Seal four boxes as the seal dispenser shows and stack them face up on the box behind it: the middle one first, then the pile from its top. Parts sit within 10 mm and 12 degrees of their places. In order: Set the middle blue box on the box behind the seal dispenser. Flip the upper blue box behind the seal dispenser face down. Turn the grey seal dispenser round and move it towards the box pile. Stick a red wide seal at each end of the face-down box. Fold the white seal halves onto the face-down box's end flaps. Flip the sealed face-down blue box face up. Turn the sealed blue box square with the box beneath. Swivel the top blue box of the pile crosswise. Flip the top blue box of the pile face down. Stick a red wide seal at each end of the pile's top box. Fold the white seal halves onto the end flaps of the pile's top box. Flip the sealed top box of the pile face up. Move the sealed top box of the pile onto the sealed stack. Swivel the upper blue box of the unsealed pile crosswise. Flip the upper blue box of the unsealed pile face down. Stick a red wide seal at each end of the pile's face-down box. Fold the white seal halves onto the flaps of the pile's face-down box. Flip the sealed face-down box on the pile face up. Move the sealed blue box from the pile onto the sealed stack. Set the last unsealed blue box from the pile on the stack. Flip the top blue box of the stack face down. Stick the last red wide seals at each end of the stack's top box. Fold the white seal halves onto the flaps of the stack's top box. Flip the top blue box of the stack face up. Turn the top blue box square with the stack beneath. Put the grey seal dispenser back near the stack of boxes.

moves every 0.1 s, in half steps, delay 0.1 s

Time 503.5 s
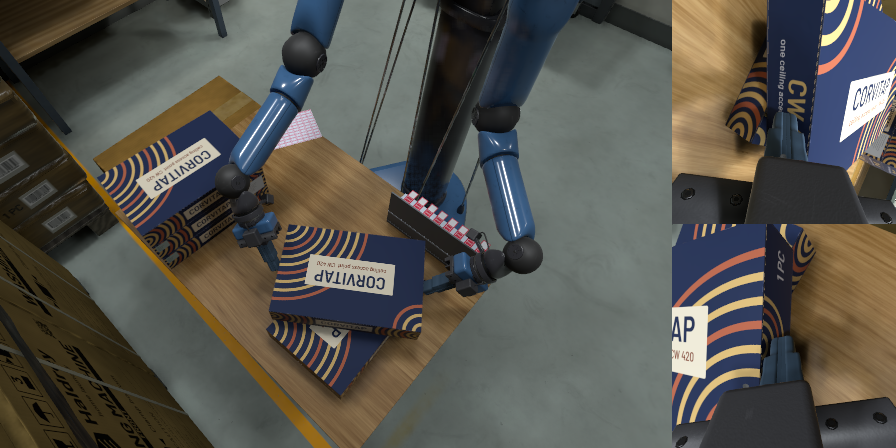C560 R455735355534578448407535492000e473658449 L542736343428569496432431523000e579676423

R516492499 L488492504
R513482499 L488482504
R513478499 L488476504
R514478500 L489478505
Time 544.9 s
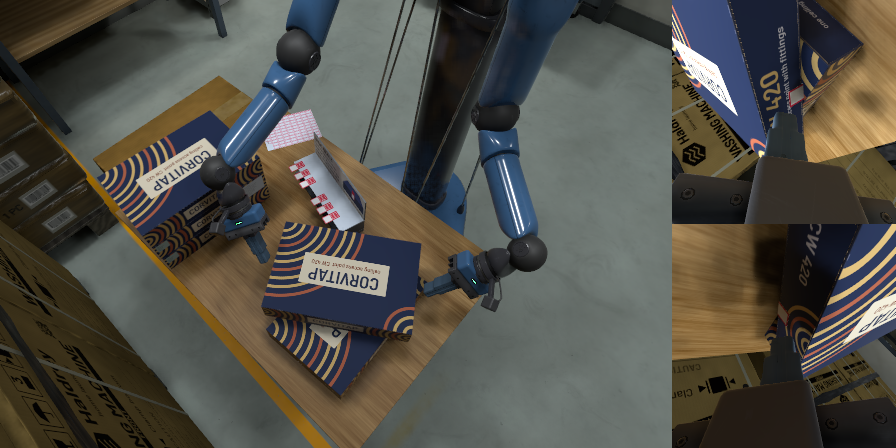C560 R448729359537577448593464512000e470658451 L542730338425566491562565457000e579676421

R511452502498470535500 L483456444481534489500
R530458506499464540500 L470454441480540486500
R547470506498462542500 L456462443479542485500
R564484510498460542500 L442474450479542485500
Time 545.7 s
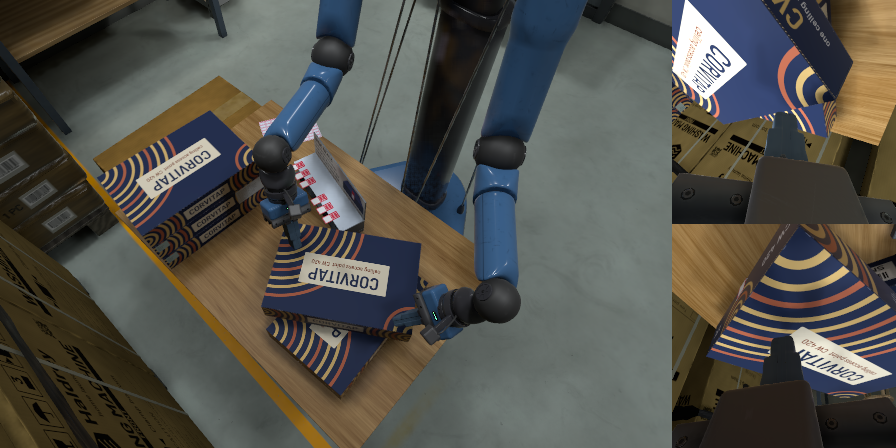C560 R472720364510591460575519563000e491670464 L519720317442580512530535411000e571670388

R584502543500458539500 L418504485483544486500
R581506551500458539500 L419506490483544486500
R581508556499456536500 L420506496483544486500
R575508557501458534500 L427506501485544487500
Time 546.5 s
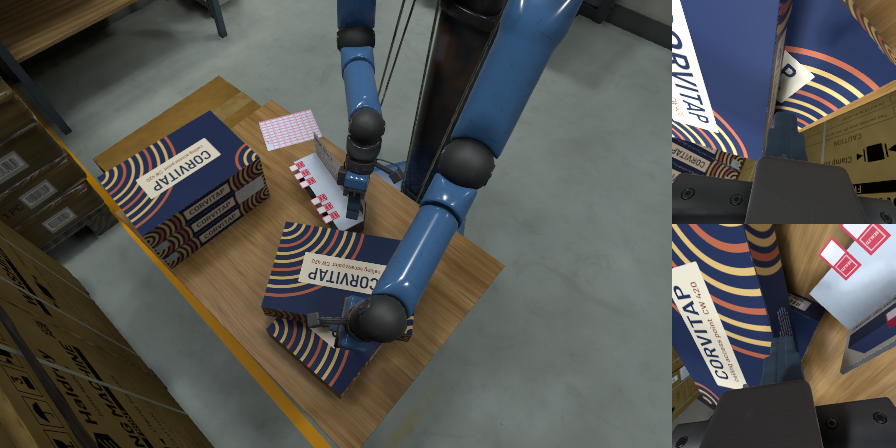C560 R501723385487590459516542589000e502676488 L489722315468592520478514403000e549655371

R505500503502498501500
R501500498
hold
hold
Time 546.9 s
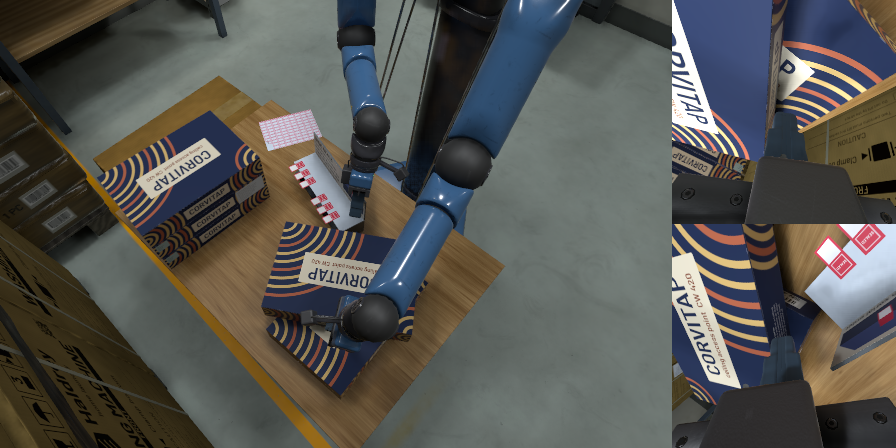C560 R502723385487591460514542590000e502676488 L489722315468593521477514404000e549655371

hold
R498512496 L502512501498500499500
R497528491 L502528504
R497544483 L502544508
R498552479 L500552510
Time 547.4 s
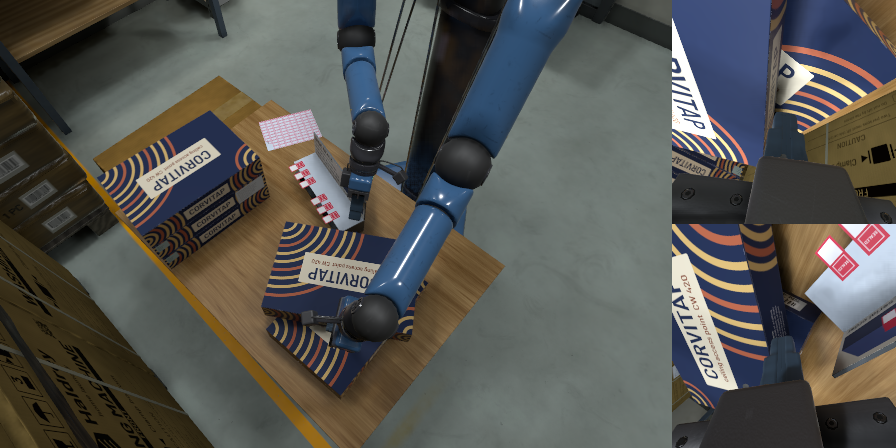C560 R501727383487591460515542590000e503676486 L489726316469593520477513404000e548655371

R496542478498498499500 L503542514
R496524478 L505524518
R498510482500500500500 L505510518
R497498486 L503500514
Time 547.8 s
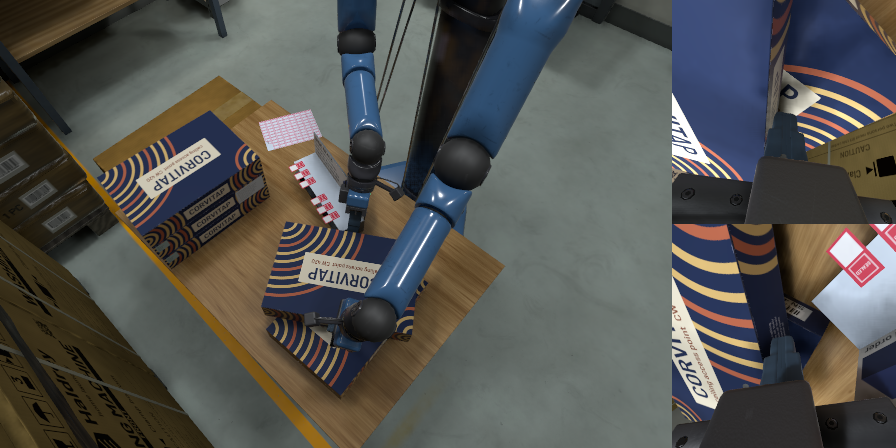C560 R500735379488591459514542590000e503675482 L490734319469593520477513403000e549656373

R496490488498498499500 L504490512
R493482485497494501500 L509484508506496499500
R484480481493484500500 L519486501513486499500
R476482479490472500500 L531492494517478500500
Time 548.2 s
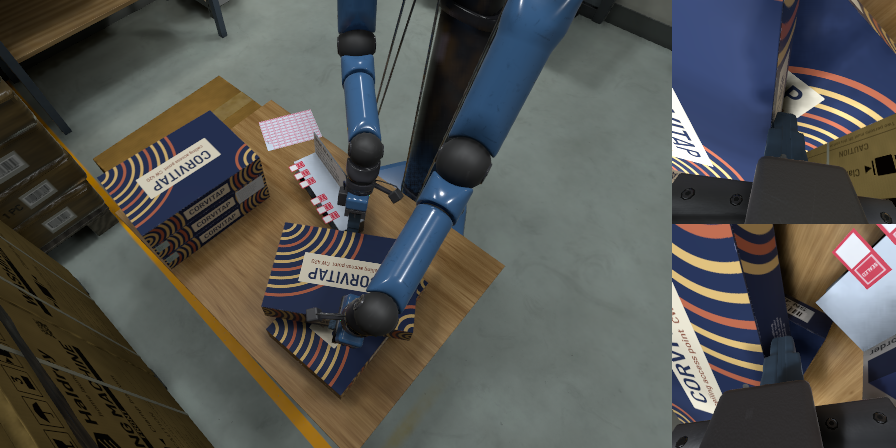C560 R499734378489591460511541591000e502675481 L491732319468593519481513403000e551658374

R469488474487466501500 L538498494522474500500
R467490470487462501500 L541500494523472501500
R467490467487462498500 L541502497523472501500
R468490466487462498500 L540502498524472504500
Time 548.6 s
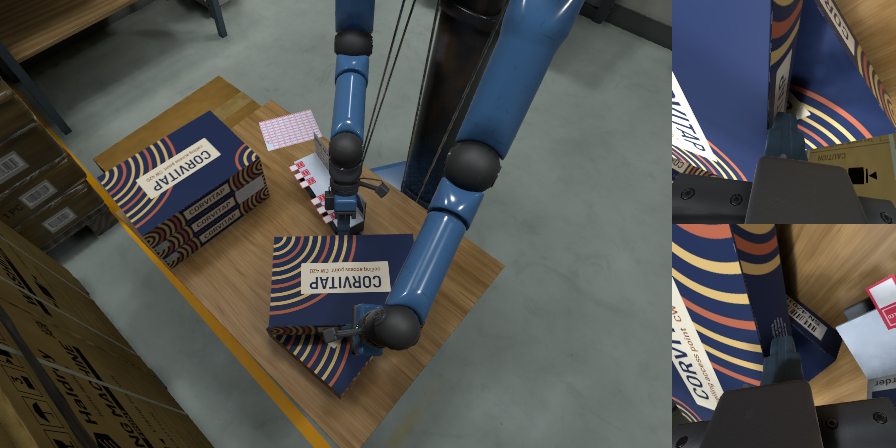C560 R493734374501589455487545588000e500675480 L499732315463590524501526403000e555657370

R470490462487462498500 L538500502524472504500
R470488460485462497500 L538500504524472507500
R471488458485464497500 L536502508523472509500
R473490457486464495500 L534502511522472510500
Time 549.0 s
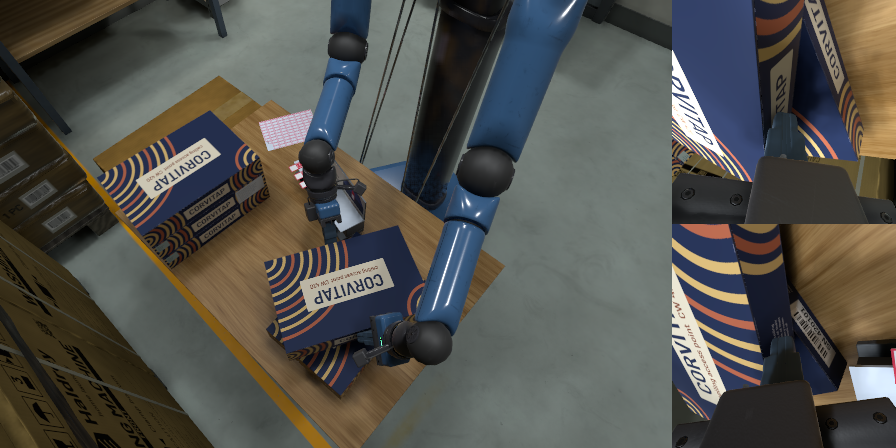C560 R486734368517585451465552578000e495673473 L508733313454584528520541411000e561658369

R475490456485462494500 L530500513523474513500
R476492454486462493500 L529500515523474513500
R480492452488462492500 L527498517521474515500
R483490454488464492500 L524498519520474516500
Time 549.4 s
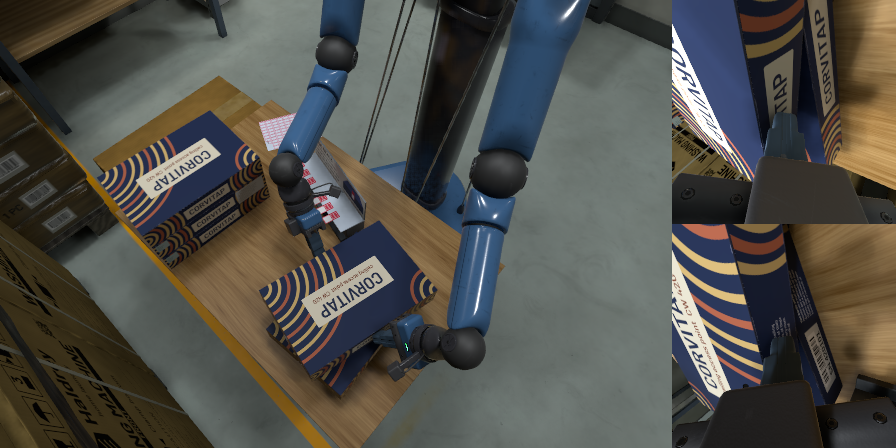C560 R479734360534581452447559561000e487667459 L515733314441576528534555423000e568661371

R488492460488470492500 L516504519516478516500
R494498469490478493500 L512510518513484514500
R501504481493488495500 L504510515509492508500
R503506492 L498510511
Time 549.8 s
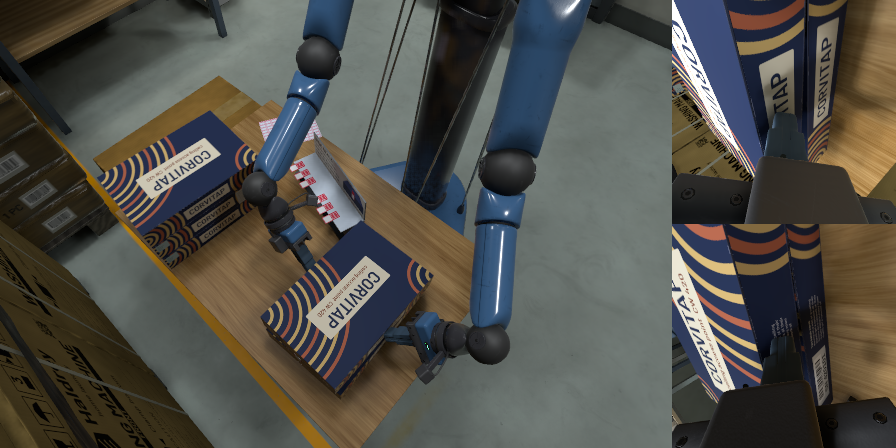C560 R476735354547576456440564547000e479658446 L520735316430567525540565435000e572663374

R500502500 L499506504
R494500505 L506502499
R489490509 L510490492
R486476513 L512476489
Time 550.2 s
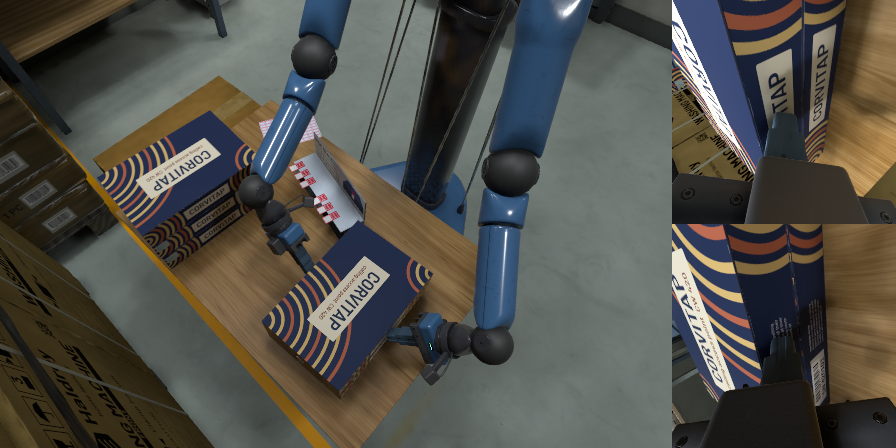C560 R475735355548576455440565546000e478659447 L521736316430566526539566436000e573662372

R490468510500498500500 L511466491
R495468507 L508466498
R498480503 L503478499
hold
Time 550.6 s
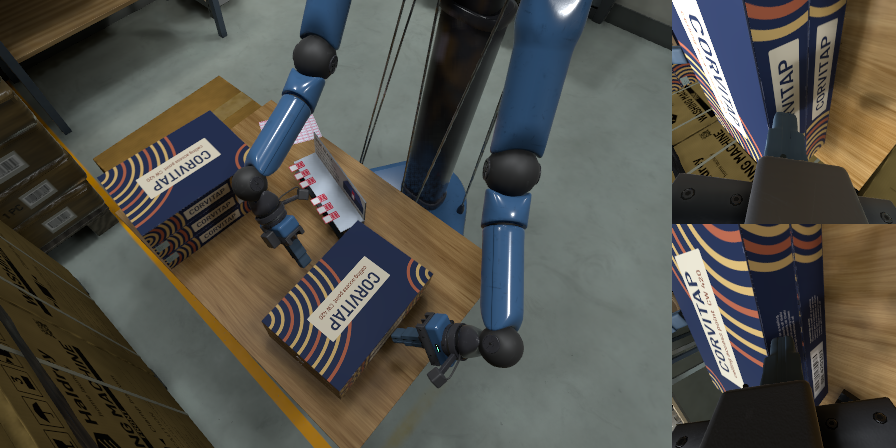C560 R473729356548576455439565545000e479661451 L523729314430566525539566436000e574663374

hold
hold
R492494504503508495500 L497492501496506502500
R484488513507516490500 L491482503491514506500
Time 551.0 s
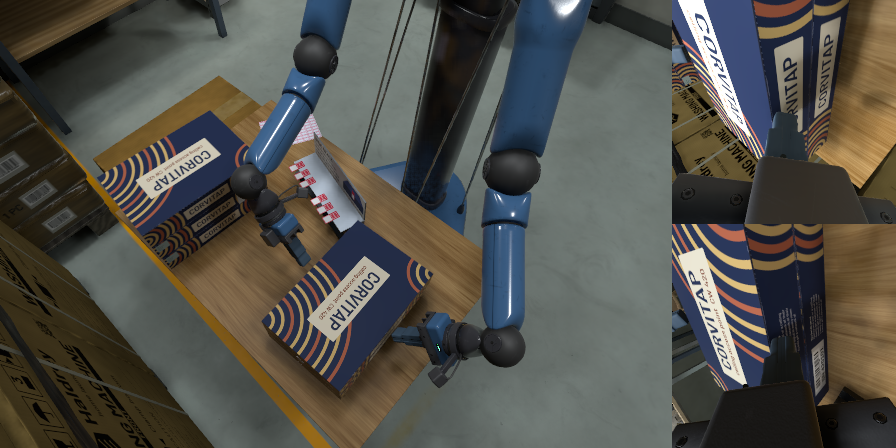C560 R472729356548576456440565546000e479661451 L523729314430566526538566435000e573663373

R469482524511526484500 L478468507483524510500
R455478534516536477500 L470458511475534515500
R446474540519542472500 L461458517470540518500
R443472544522544469500 L455462523469542520500
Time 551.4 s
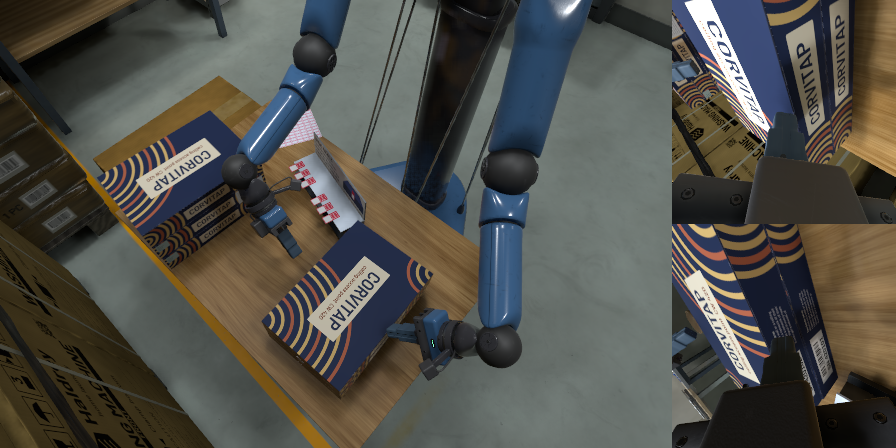C560 R464725362548573452462567564000e477664457 L518722316430564531517557420000e571663374

R443470544522544469500 L451468529469544520500
R442472545520544470500 L448474533471544521500
R444472546520544470500 L446478536471542521500
R445470547522544469500 L444480539469542520500
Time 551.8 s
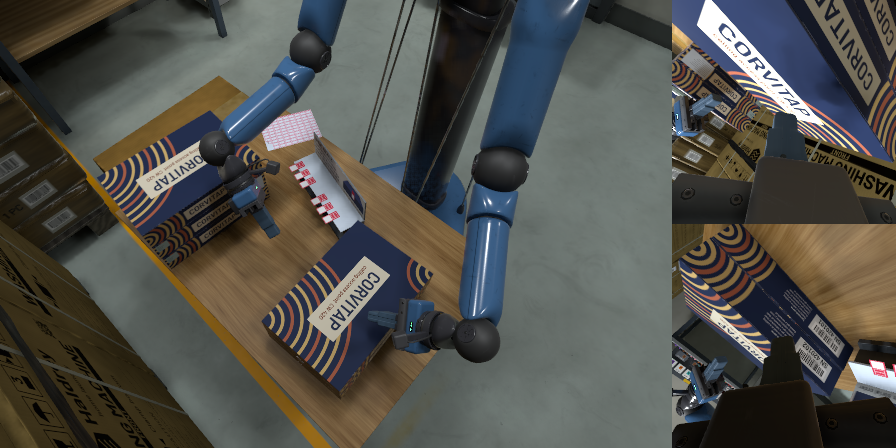C560 R451718372548570447502559581000e474666465 L507715322432562539481537409000e566663375

R444470549522544469500 L439484543469542520500
R443470551520546470500 L438488545471542521500
R445472552520546470500 L439488546471542521500
R446474553520544470500 L440488548471542521500
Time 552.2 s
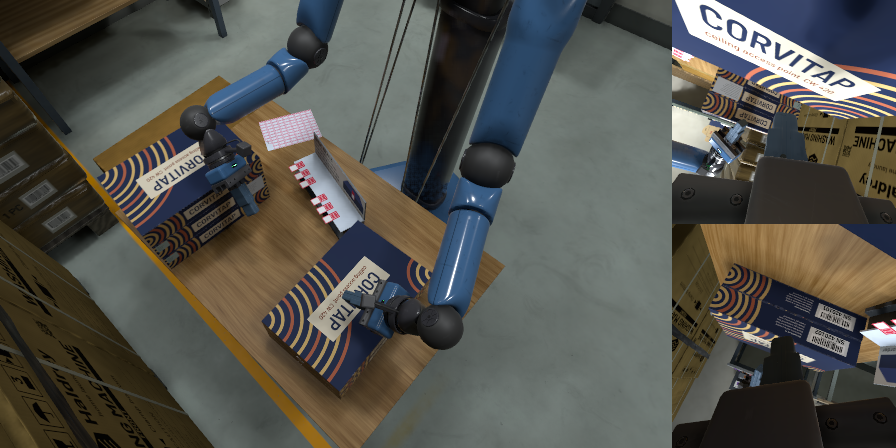C560 R439712383544568442543541581000e473668471 L493712332436561547448510415000e560663377

R446474553520544470500 L439490550470542523500
R448474554520546470500 L439492550470542523500
R450478555520546470500 L440492551471542521500
R451482556519546469500 L440492551471542521500
